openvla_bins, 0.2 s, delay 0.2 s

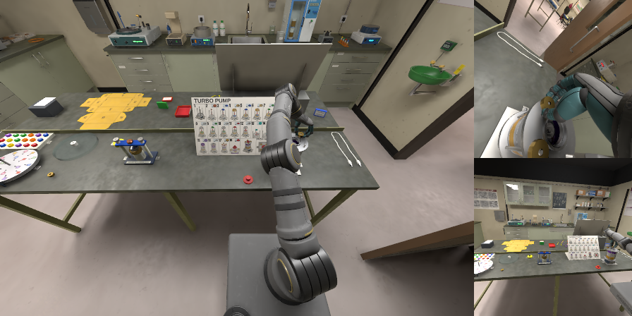R 298 -112 733, 4 65 76, 96 19 -21, 20, tips 11 22 104, 20 55 105, 5 54 105. Base. Head 0 50. Camera 687, 0 -64 -77

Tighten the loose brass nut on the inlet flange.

128 128 128 128 128 128 19 129 129 128 128 128 128 128 128 128 128 128 128 128 128
